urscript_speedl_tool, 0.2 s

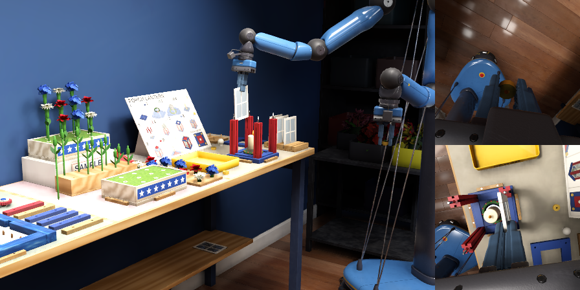R 103 287 2534, -12 98 -16, -81 0 58, 3. L 595 417 2043, -5 100 -4, -95 -3 31, 24. Base. Camera 1425, 0 21 98, 100 0 0

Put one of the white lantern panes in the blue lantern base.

speedl(in_tool([-0.042, 0.003, 0.054, 0.01, 0.20, 0.00]), a=5) # right
rq_move(255) # right
speedl(in_tool([0.000, 0.000, 0.000, 0.00, 0.00, 0.00]), a=5) # left
rq_move(254) # left
set_base([0.000, 0.000, 0.00])
